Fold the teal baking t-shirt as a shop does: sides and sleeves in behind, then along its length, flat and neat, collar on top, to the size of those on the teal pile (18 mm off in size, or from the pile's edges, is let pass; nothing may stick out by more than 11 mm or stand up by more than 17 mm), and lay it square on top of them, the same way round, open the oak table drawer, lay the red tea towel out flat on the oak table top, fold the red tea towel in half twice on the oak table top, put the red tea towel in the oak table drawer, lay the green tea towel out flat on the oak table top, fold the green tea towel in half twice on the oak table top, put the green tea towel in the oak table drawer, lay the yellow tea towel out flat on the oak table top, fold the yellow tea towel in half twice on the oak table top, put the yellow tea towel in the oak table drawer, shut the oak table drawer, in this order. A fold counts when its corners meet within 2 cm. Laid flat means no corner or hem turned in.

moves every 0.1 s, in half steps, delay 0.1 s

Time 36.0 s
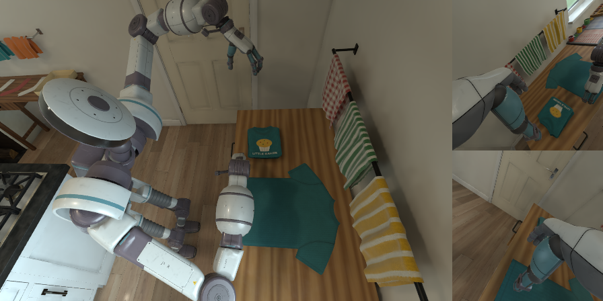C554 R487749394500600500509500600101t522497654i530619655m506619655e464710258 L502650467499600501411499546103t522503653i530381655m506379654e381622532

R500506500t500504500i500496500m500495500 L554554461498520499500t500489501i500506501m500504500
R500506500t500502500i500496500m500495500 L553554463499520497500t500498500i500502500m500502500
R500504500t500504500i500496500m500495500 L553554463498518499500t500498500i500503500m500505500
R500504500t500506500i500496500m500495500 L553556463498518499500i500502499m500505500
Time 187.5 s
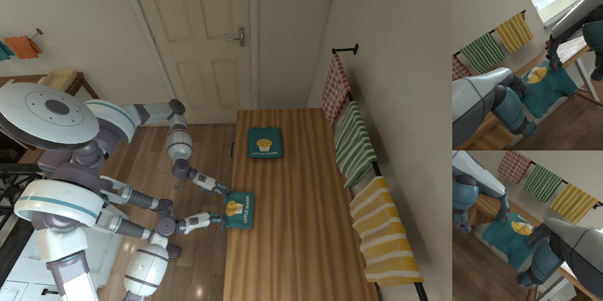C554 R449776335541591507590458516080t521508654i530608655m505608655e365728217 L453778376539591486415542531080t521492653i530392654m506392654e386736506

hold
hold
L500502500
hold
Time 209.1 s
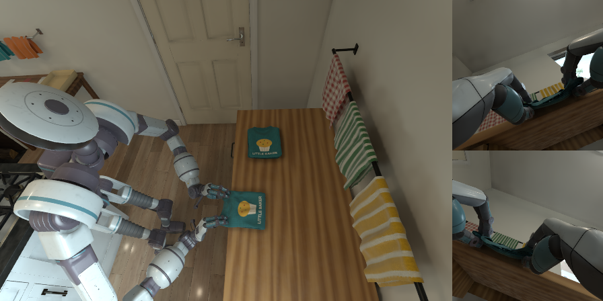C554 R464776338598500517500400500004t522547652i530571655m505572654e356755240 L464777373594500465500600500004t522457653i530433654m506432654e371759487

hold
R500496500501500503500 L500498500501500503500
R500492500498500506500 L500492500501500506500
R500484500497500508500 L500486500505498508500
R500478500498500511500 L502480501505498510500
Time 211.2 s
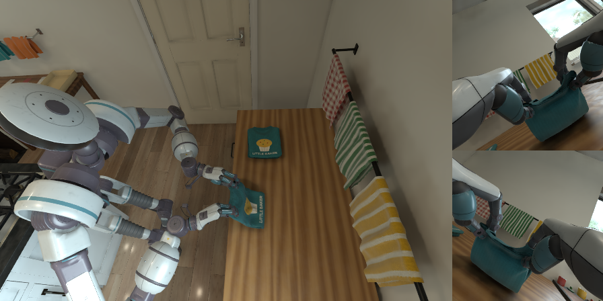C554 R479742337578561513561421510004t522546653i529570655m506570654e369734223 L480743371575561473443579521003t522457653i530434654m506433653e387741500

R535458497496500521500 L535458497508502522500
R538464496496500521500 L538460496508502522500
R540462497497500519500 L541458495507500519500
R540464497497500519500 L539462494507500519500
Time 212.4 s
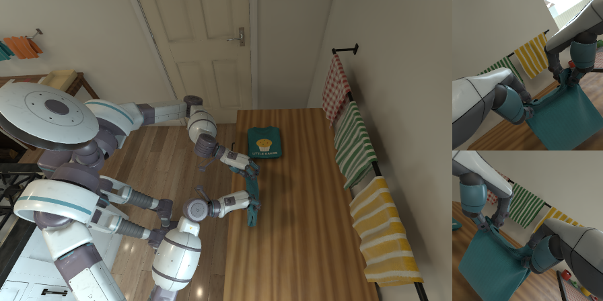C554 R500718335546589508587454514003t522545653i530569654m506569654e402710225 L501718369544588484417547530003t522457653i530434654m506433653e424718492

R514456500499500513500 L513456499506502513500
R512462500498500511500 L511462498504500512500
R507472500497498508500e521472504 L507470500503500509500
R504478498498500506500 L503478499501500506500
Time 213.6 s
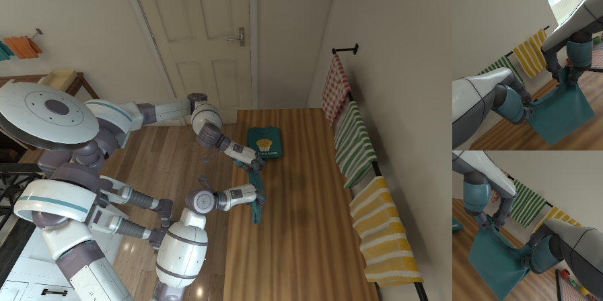C554 R502708335537593506592463516003t522545653i530569654m505568654e409702227 L504709369535593487413538532003t522457653i530434654m506433653e432711488

hold
hold
hold
B500502499
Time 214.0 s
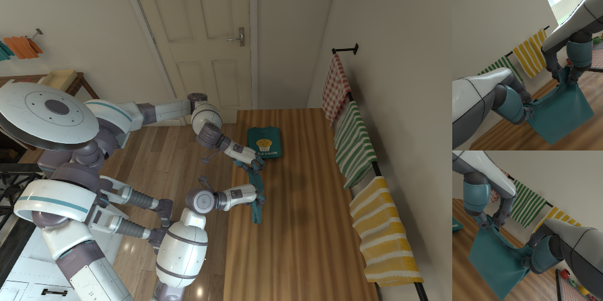C554 R502708335537593506592463516003t522545653i530569654m505568654e409702227 L504709369535593487413538532003t522457653i530434654m506433653e432711488

B500504498
L499500502 B499505498
B499506498
B499508497
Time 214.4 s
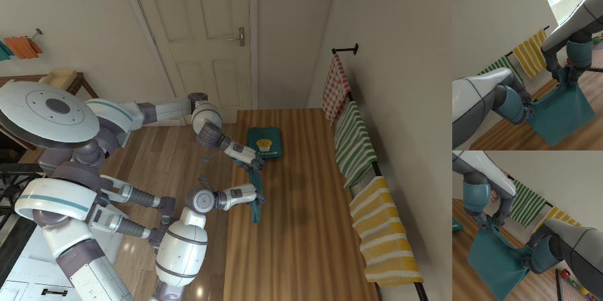C554 R502709335537593506592463515003t522545653i530569654m505568654e409702228 L504709370535593487413537532003t522457653i530434654m506433653e433711489

B499509495
B498510495
B498512495
B498514494
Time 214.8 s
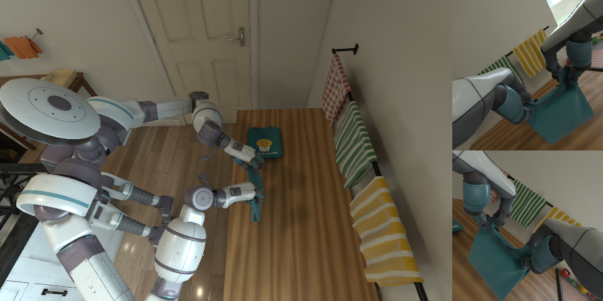C554 R501709337537593505592463514003t522545653i530569654m505568654e406702232 L503709372535593487413537533003t522457653i530434654m506433653e434711492

B498515493
B498516493
B498517492
B498518492
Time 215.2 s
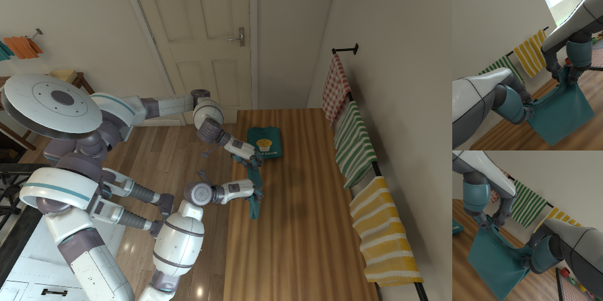C554 R500708340537593505592463512003t522545653i530569654m505568654e404702236 L503709375535593486414538535003t522457653i530434654m506433653e436711495

R500500500 B498520491
B497521491
B497523490
B497524489
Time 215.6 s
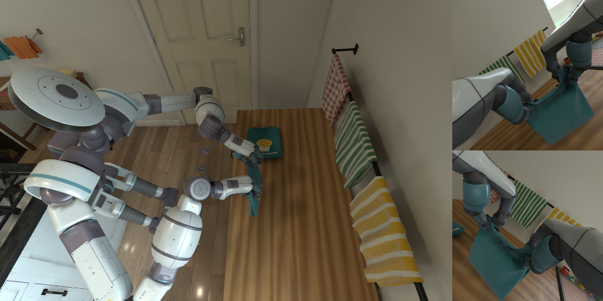C554 R499709344537593504592463510003t522545653i530569654m505568654e400702242 L503709378534593485415537537003t522457653i530434654m506433653e439711501

B497525488
B496526488
B496527488
B496528488
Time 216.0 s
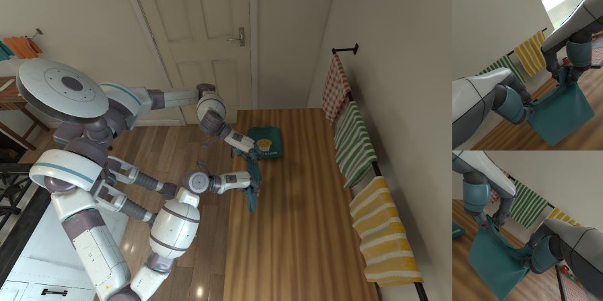C554 R498709350537593502593463506003t522545653i530569654m505568654e394702253 L503709384534593484417537541003t522457653i530434654m506433653e444711510

B497529487
B497530486
B496531486
B495532486
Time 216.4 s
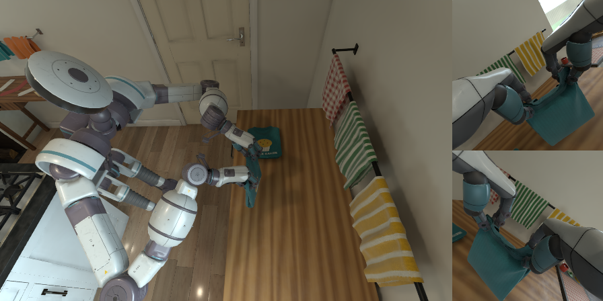C554 R497709356537593501593463502003t522545653i530569654m505568654e389702263 L503709390533593482418537544003t522457653i530434654m506433653e450711518

B496534485
B496535485
B496535484
B495535484
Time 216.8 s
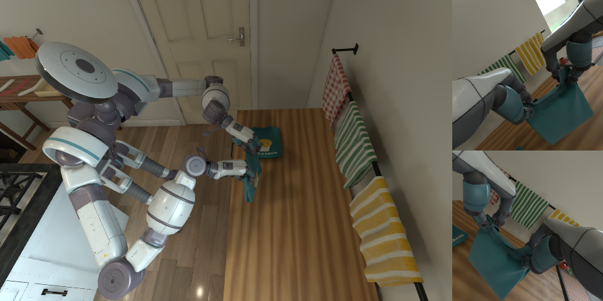C554 R496708362537593499593463498003t522545653i530569654m505568654e385702272 L503709396532593481420538547003t522457653i530434654m506433653e454711524

B495536484
B495537484
B496538483
B496538482
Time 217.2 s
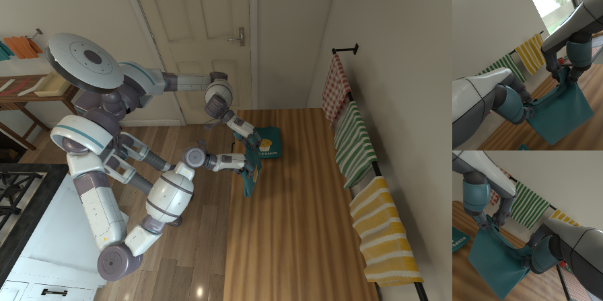C554 R494708369537593497593463494003t522545653i530569654m505568654e380702285 L504709403531593479423538551003t522457653i530434654m506433653e461711533

B495539482
B495539483
B495540483
B495540482
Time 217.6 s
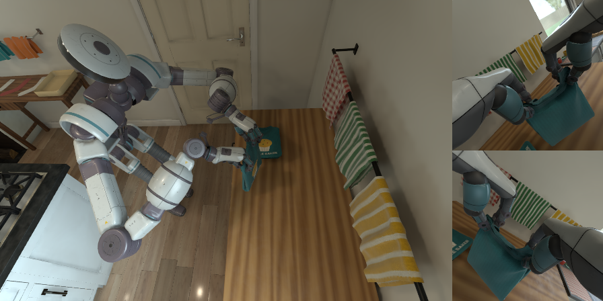C554 R494709377537593496592463489003t522545653i530569654m505568654e375702299 L505709410530593478425537555003t522457653i530434654m506433653e470711543

B495541481
B495541481
B495541482
B495541482
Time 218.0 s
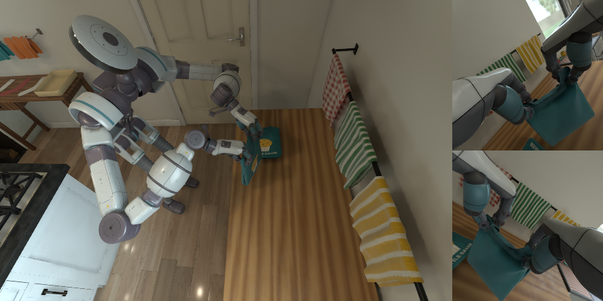C554 R494709385537593493591463484003t522545653i530569654m505568654e371702314 L507709417529593476429537559003t522457653i530434654m506433653e479711552

B495541481
B495542481
B495542481
B495542482
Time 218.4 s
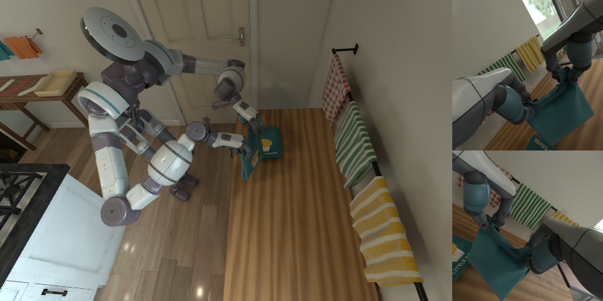C554 R494709394536593491590463479003t522545653i530569654m505569654e367702329 L509709425528593475432538563003t522457653i530434654m506433653e489711561

B495542482
B495541481
B495541481
B495541482
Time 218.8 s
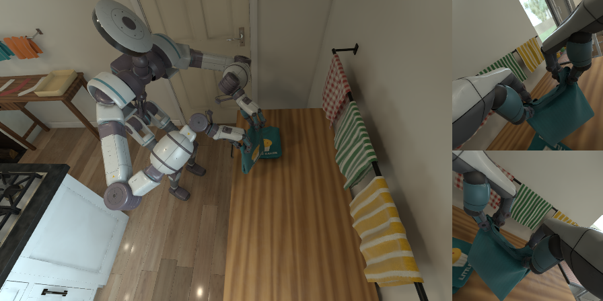C554 R495708403535593489589463473003t522545653i530569654m505569654e364702349 L512709434526593473436538567003t523456653i530433654m506433653e502711572

B495541482
B495541482
B495540482
B495540482
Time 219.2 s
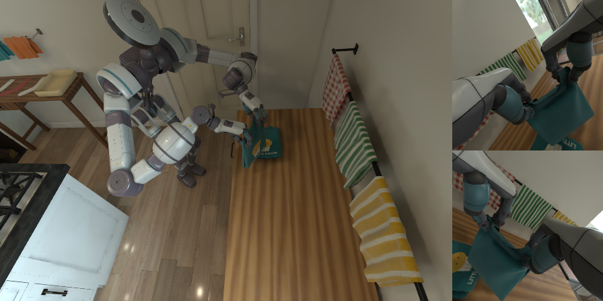C554 R497708412535593487587463468003t522545653i530569654m505569654e363702364 L515709441524593471440538571003t523456653i530433654m506433653e512711580

B495540482
B495539482
B495538483
B495538483
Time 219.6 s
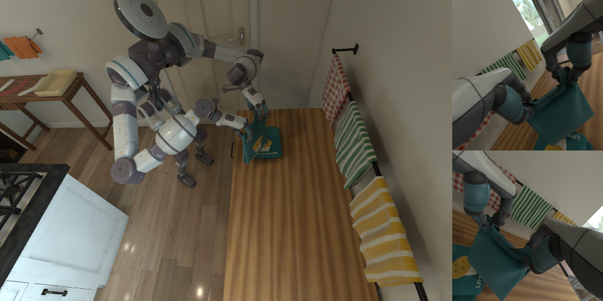C554 R498708419534593486586463464003t521545653i530569654m505569654e362702376 L518709447523593470443538573003t523456653i530433654m506433653e520711585

B496537483
B496536483
B495536484
B495535485
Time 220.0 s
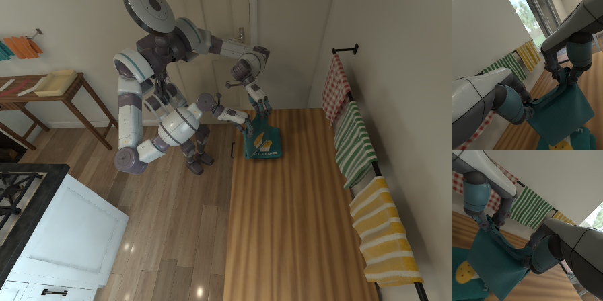C554 R500709426533593484584463460003t521545653i530568654m505569654e362702390 L521709453521593469447537576003t523456653i530433654m506433653e531711590

B496534485
B496533485
B496533485
B496532486
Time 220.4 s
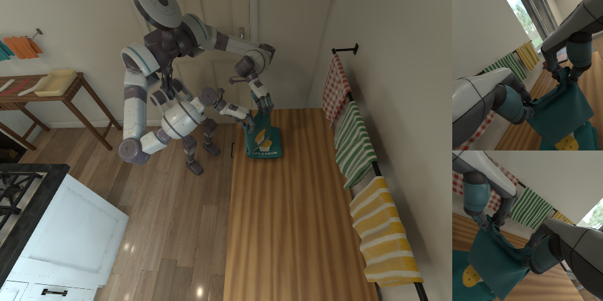C554 R503709433533593482582463456003t521545653i530568654m505569654e363702406 L525709460520593468451537579003t523456653i530433654m506433653e543711597

B496531486
B496529487
B496528487
B497527488
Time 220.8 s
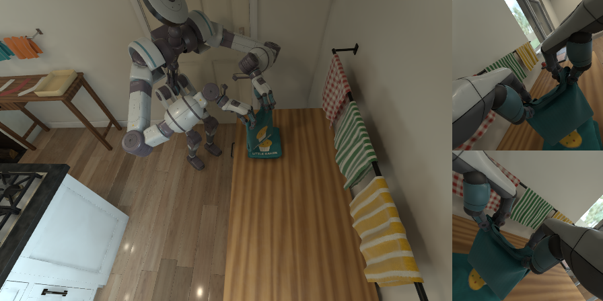C554 R505708439532593481580463453003t521545653i530568654m505569654e364702415 L528709464519593467454538580003t523456653i530433654m506433653e549711600

B497526488
B497525489
B497524489
B497523490
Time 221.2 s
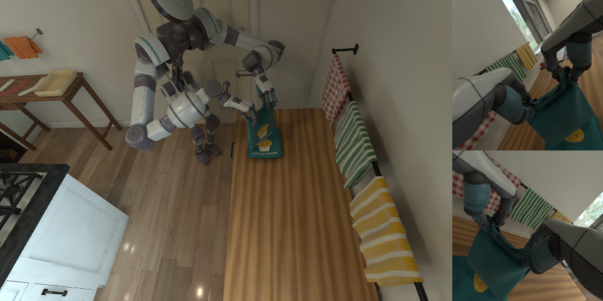C554 R507709443531593480578463450003t521545653i530568654m505569654e365702425 L531709468517593467457537582003t523456653i530433654m506433653e557711603

B497522490
B497520491
B497519492
Li499512495 B498518492
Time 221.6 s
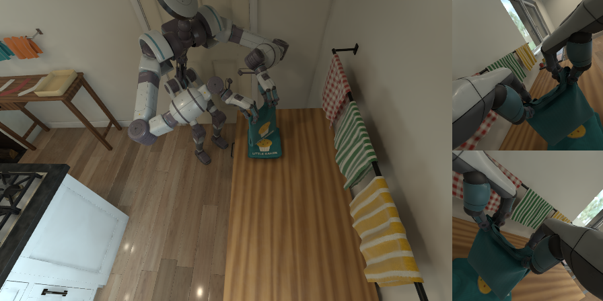C554 R509709448531593479577463447003t521545653i530568654m505569654e367702435 L534709472516593466459537583003t523456653i530433654m506433653e565711606

B498516492
B498515493
B498514494
B498512495
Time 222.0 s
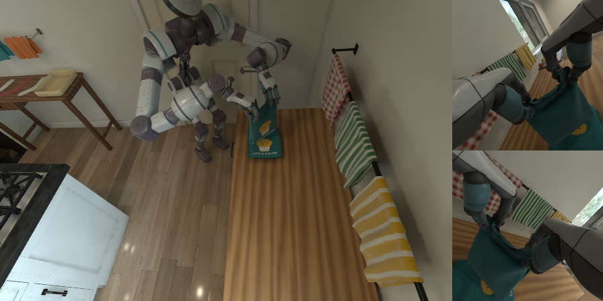C554 R510709450530593478576463446003t521545653i530568654m505569654e368702440 L535709473516593466461537584003t523456653i530433654m506433653e569711607

B499511495
B499509496
B499508496
B499507497
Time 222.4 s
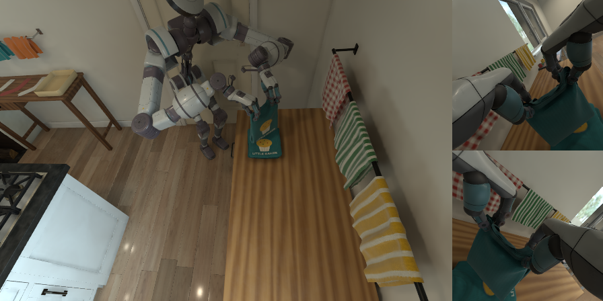C554 R511709452530593478575463445003t521545653i530568654m505569654e369702444 L537709475515593466462537585003t523456653i530433654m506433653e573711609

B499505498
B499503499
B500502499
hold
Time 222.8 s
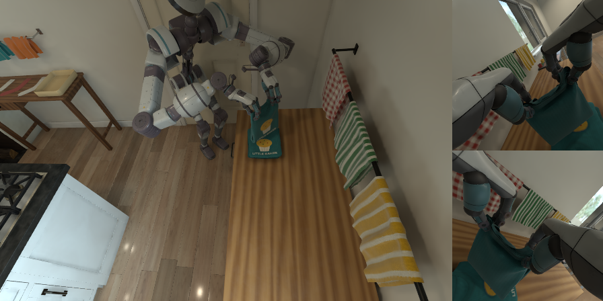C554 R511708453530593478574463444003t521545653i530568654m505569654e369702446 L537709476515593466463538585003t523456653i530433654m506433653e574711609

hold
hold
hold
R498500489500506500500 L503500485500506500500
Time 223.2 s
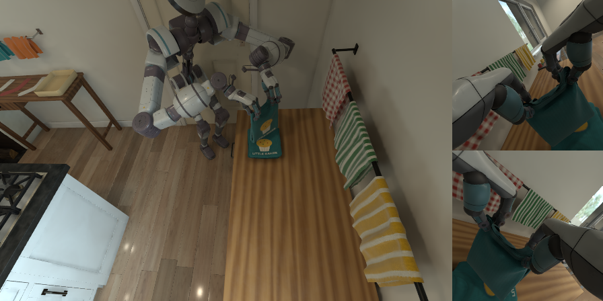C554 R511709453530593478574463444003t521545653i530568654m505569654e369702446 L537709476515593466463537585003t523456653i530433654m506433653e574711609

R496500476500512500500 L506500466500512500500
R495500463502516501500 L507500445502518501500
R493502455502522501500 L510498433502522501500
R494500453502526501500 L508498429502524501500
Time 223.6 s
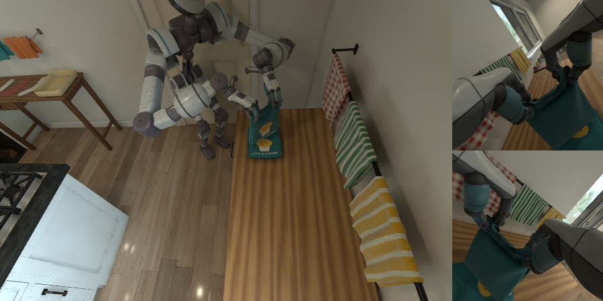C554 R510708447527593476569464437003t521545653i530568654m505569654e370702446 L538709467511593465471536589003t523456653i530433654m506434653e574710606

R494500458501526503500 L507498433502526501500
R494500465501524503500 L507498438500526500500e499480464
R495500471501524503500 L507498441500526500500
R496498476499526502500e528496497 L505498444500526500500
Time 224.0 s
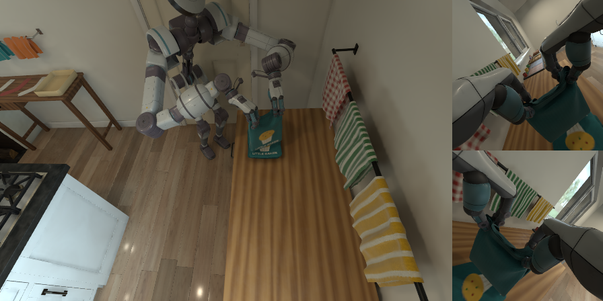C554 R508709438521594473556465425003t521545653i530568654m505569654e374703446 L539709453505594466488535593003t523456653i530433654m506434653e573707597

R497500479499526502500 L505498448500526500500
R498502484499524502500 L505498451499526502500
R499504487499524502500 L503502454499526502500
R498506489499526502500 L504502457499526502500
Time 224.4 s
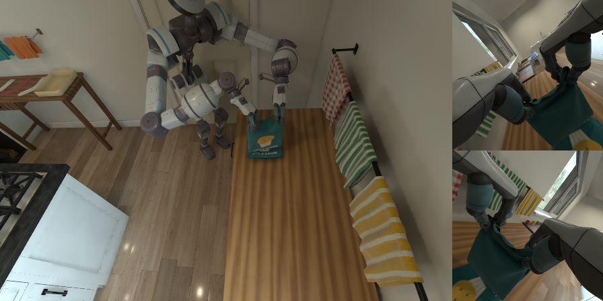C554 R507709434516594470542466416003t521545653i530568654m505569654e380703446 L540710442498594466506534594003t523456653i530433654m506434653e572703589

R498506492499526502500 L502502461499526502500
R499506494499522502500 L500504467498524499500
R500504496500518500500e528498501 L501504472498520499500
R499502497500516500500 L500504481500514500500t500482494
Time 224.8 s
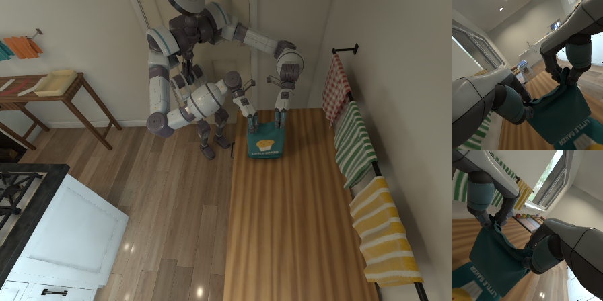C554 R507710432510594468526466410003t520545653i530568654m505569654e387705446 L540710434492594467523534591003t523456653i530433654m506434653e570702582

R500502500499510502500 L500502488499510502500
R501502503499506502500
R500500500
hold
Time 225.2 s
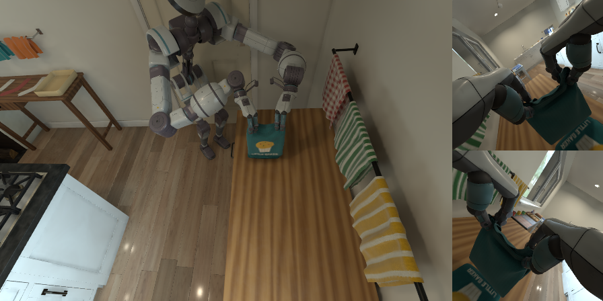C554 R507711432508594467520466408003t520545653i530568654m505569654e391705446 L540711432489594467528535589002t523456653i530433654m506434653e569702579

hold
L498500499
hold
hold
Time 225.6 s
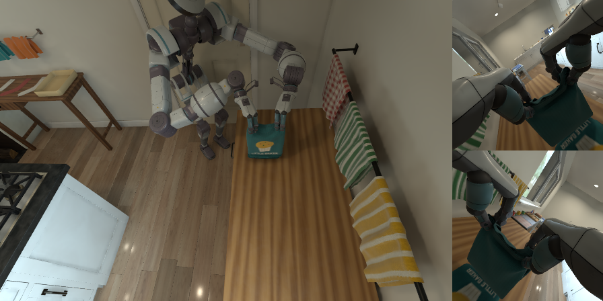C554 R507711432507594467520466408003t520545653i530568654m505569654e391705446 L540711432489594467528535589002t523456653i530433654m506434653e569702579

hold
hold
hold
R498508499 L500508500
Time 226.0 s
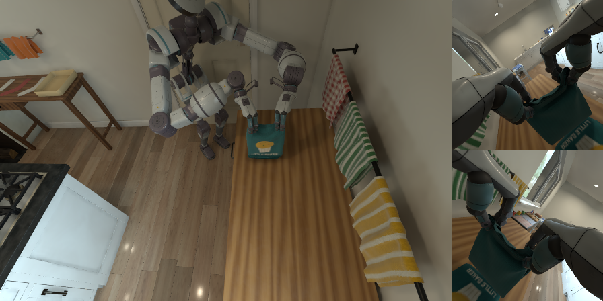C554 R507711432507594467520466408003t520545653i530568654m505569654e391705446 L540711432489594467528535589002t523456653i530433654m506434653e569702579

R498516499 L498516499
R497526501 L498526499
R497530501 L498528499e500506504
R498530506 L500530504
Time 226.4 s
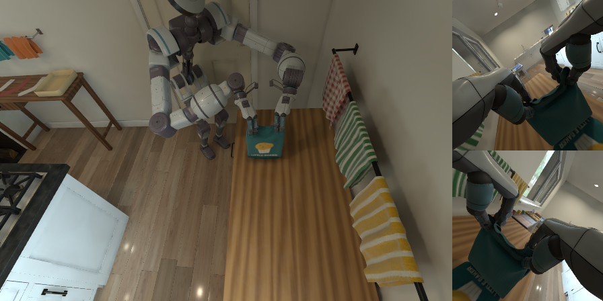C554 R506715432507594467520466408003t520545653i530568654m505569654e390706447 L540715431489594467528535589002t523456653i530433654m506434653e568703579

R500526512497500498500 L500526512497500501500
R500524519 L500524519494500501500
R500524526496500500500 L502522527
R501520532496500500500e505508503 L503522533497500501500
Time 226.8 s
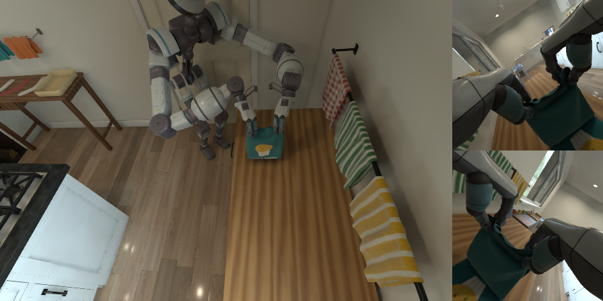C554 R506721435508593464520463409003t520545653i530568654m505569654e389711449 L540721435489593465528537589002t523456653i530433654m506434653e569708585

R502520534496500500500 L503522535496500502500
R502520534496500500500 L503520535496500502500
R502522534496500500500 L504522534496502502500
R503522533 L502522530494502501500
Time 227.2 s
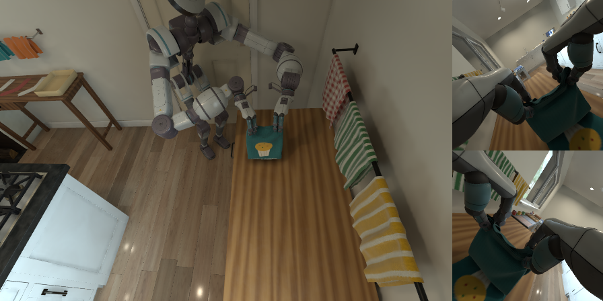C554 R507725443509592461519460410003t520545653i530568654m505569654e390713450 L540726443488592462528540587002t523456653i530433654m506434653e570712594

R502524530497500501500 L503524528
R502522527496500500500 L502522527497500501500
R500520526496500500500 L503522528496500502500
R500522529497500501500 L500524529496500502500
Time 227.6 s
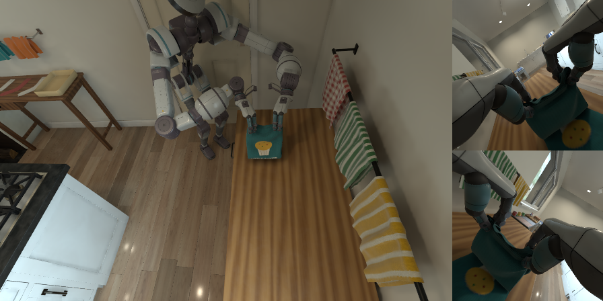C554 R507730448510591459519458412003t520545653i530568654m505569654e392716452 L541730448488591460527542586002t523456653i530433654m506434653e571714600

R502522527497500501500e510510506 L503524528497500501500
R502524527496500500500e510508506 L503524528497500501500
R502522527 L502522527496500502500
R501520524497500501500 L503520525m500504498
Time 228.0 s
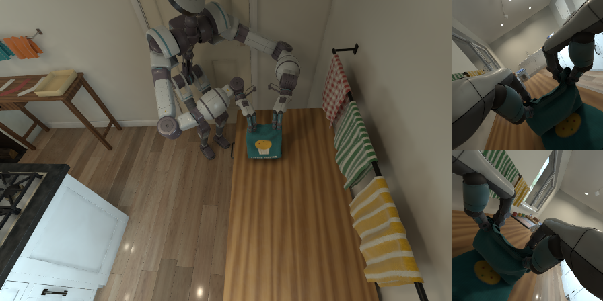C554 R507735454510589456519455413003t520545653i530568654m505569655e394719453 L541735454487589457527545585002t523456653i530433654m506434653e571717608

R501516520496500500500 L501518520497502501500
R499512516 L500514514497502501500
R500510512 L501510510
L501502506
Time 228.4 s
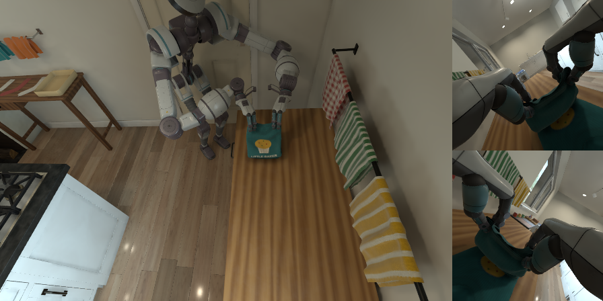C554 R507738458510588454519453414003t520545653i530568654m505569655e395721455 L541738458486588455527547584002t523456653i530433654m505434653e570719614

R501502503
hold
hold
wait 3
R500506507498500499500 L502506508497500501500
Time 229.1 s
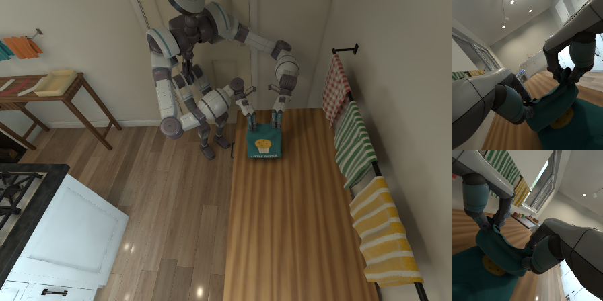C554 R508738458510588454519453414003t520545653i530568654m505569655e396722455 L541739459486588455527547584002t523456653i530433654m505434653e570719614

R499514516496500500500 L504514517494500501500e503502525
R500522526492500497500 L502524527493500503500
R503526533489500498500 L503526533491500503500
R502528534489500498500e510548533 L504530534489500502500
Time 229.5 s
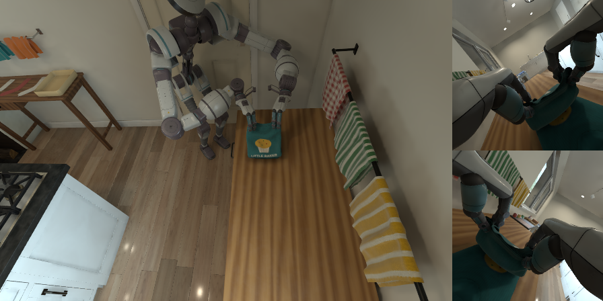C554 R508741461511587452519450415003t520545653i530568654m505569655e396724456 L541741462485587453526550583002t523456653i530433654m505434653e570720619

R501530532491500499500e503562543 L504534534491500503500
R501534532491500499500e502556542 L501536532491500503500
R501534532488502497500e503544535 L500534529491500503500
R501536532488500497500e504538531 L502536530488500504500
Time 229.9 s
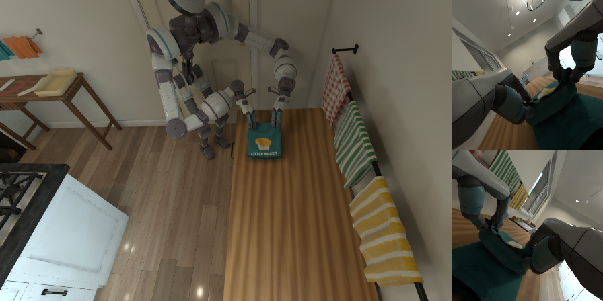C554 R508747468512583446518444419003t520545653i530568654m505569655e398735464 L542748469483583446525556579002t523456653i530433654m505434653e568724629

R500536529488500497500e500536529 L502536530488500504500
R500536526486500496500e496540536 L500538529488502504500
R502538527485500497500e493546543 L503536525486502503500
R501536524487500499500e490548546 L502536523488500504500
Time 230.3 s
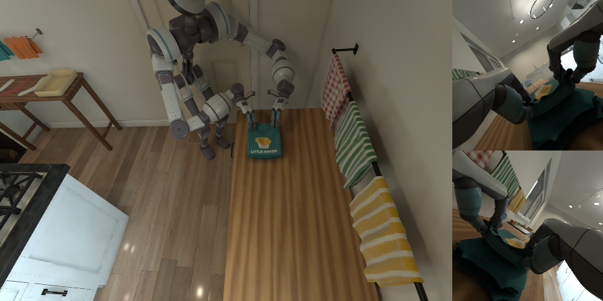C554 R509754474514577438516437424003t520545653i530568654m505569655e398743471 L542755475481577439523564574002t523456653i530433654m505434653e564730638

R499530521489500498500t503519494e486546543 L500532519490500505500
R500524514492500497500e487536535 L500526514492500502500
R499518509494500498500e490524527 L501518510494500501500
R500514504e493514515 L502510504
